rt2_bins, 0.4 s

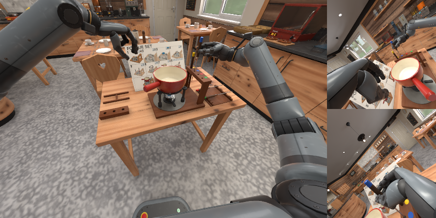R 712 -282 1099, 8 99 -10, 100 -8 3, 9, tips 16 33 124, 25 59 124, 6 59 125, -14 43 56. L 630 61 1125, 21 -27 -94, -61 72 -34, 26, tips 17 -25 123, 25 -68 125, 6 -68 124, -13 -40 67. Base. Camera 131 -11 1286, 70 -9 -71, -13 -99 0

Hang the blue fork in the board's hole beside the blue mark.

0 127 128 82 128 126 128 255 128 128 128 128 128 128 128 128 128 128 128 128 128 128 128 128 128 128 186 128 128 128 128 128 128 128 128 128 128 128 128 128 128 128
